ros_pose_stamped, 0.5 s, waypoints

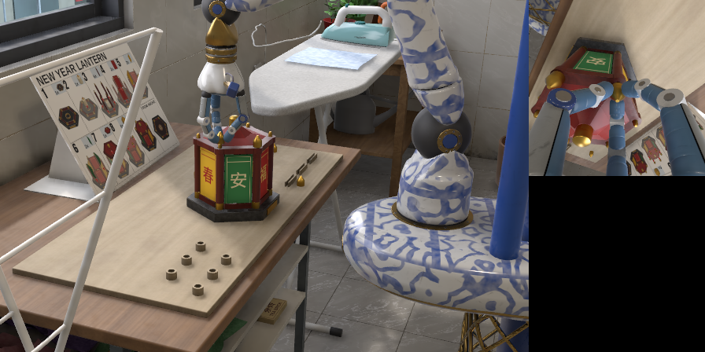R 486 18 193, 0 0 -100, 100 -7 0, 11, tips 0 -13 146, 13 7 146, -11 7 146. Base. Camera 187 1442 671, 14 -92 -36, -99 -16 3
pose: {position: {x: 0.4857, y: 0.0177, z: 0.1930}, orientation: {x: 0.731, y: 0.683, z: -0.001, w: 0.000}}
gripper: {position: 0.0113}
thumb: {thumb_x: 0.0000, thumb_y: -0.0132, thumb_z: 0.1460}
index: {index_x: 0.0126, index_y: 0.0074, index_z: 0.1460}
middle: {middle_x: -0.0114, middle_y: 0.0068, middle_z: 0.1462}
base: {forward: 0.0000, left: 0.0000, turn_left: 0.000}

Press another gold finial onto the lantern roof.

pose: {position: {x: 0.4860, y: 0.0178, z: 0.1811}, orientation: {x: 0.731, y: 0.683, z: 0.000, w: 0.001}}
gripper: {position: 0.0128}
thumb: {thumb_x: 0.0000, thumb_y: 0.0087, thumb_z: 0.1330}
index: {index_x: -0.0135, index_y: -0.0084, index_z: 0.1260}
middle: {middle_x: 0.0162, middle_y: -0.0092, middle_z: 0.1254}
base: {forward: 0.0001, left: 0.0000, turn_left: 0.000}
